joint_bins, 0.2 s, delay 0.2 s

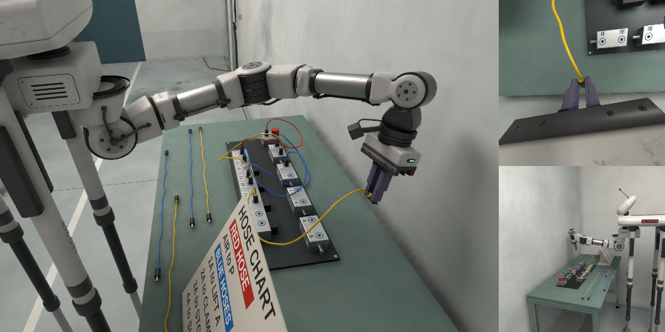R joints -14 99 85 69 72 101 118, 777 -242 210, -20 -7 -98, -7 100 -6, 13. Torso joints 684. Base. Camera 401 -722 648, 18 82 -55, 97 -23 -2

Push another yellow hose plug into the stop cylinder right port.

109 117 130 140 103 123 102 0 128 128 128 128
